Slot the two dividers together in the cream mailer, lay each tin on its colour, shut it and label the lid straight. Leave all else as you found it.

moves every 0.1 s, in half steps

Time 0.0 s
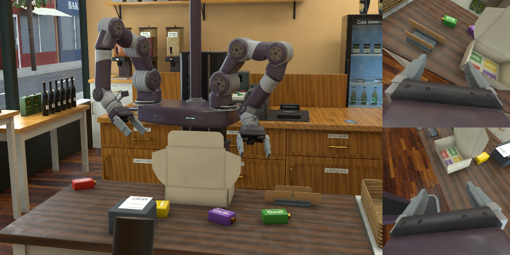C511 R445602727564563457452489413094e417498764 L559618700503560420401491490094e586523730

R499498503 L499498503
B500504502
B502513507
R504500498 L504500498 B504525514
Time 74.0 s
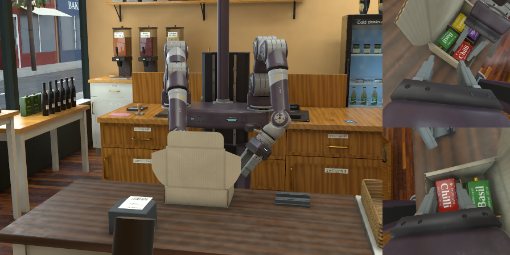C511 R526642679565576493478509403048e485543725 L541625668437577491477493597057e577520708

R499518503498500501510
R499510503498500501504
hold
hold
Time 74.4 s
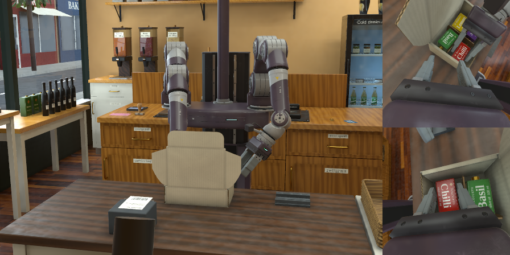C511 R526644678564576492478507403052e486544725 L541625668437577491477493597057e577520708

hold
hold
hold
R490484507 L502496499511488500500
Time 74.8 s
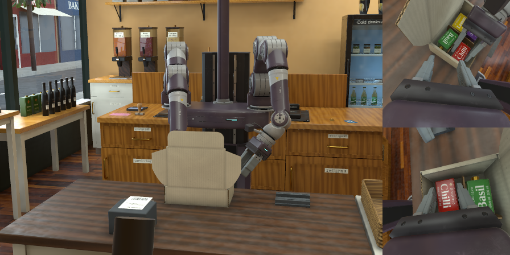C511 R526644678564576491478507403052e486544725 L541625668437577491477493597057e577520707

R482462508504502500503 L506494495522474501500
R477442504 L509492491531464501500
R476432504505504498500e487454519 L513490490538456501500e501496488
R473440514516516497500 L513490490540454502500
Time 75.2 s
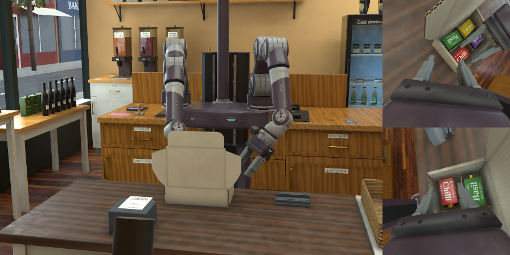C511 R521634679564576492476510403055e483536728 L543624665439579493453471584057e577519706

R471454522530528498503 L513492490540452502503
R467464528540538495500 L514492487539450500500
R464472532544544495500 L513490485539450498500
R464474532544548495500 L512490488539450498500
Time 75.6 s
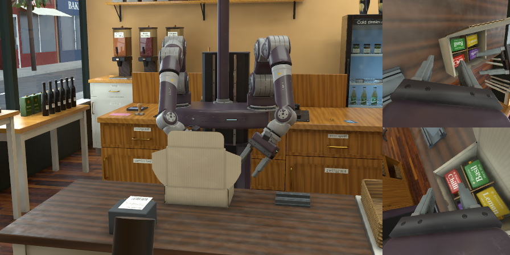C511 R514625684565576494452535419058e479527731 L546622662441581495428450548060e578517703

R464474532544548495500 L513490490539450498500
R460474529544548495500 L515492489538448496500
R461474524541548494500 L514492487536450497500
R457474517541550494500 L511490486536450497500
